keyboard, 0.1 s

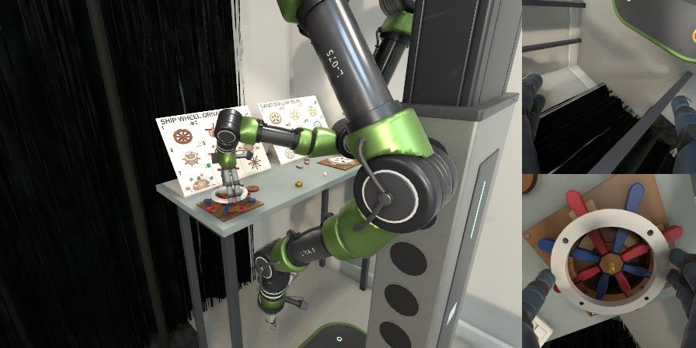R -118 376 860, 0 100 0, 33 0 -95, 114, tips 0 -64 145, 12 66 146, -12 66 146. L 36 607 631, 22 72 66, -41 68 -61, 126, tips 0 75 145, 12 -74 147, -12 -74 147. Base. Camera 1225, -1 35 94, 100 4 0

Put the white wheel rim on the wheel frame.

R> x15
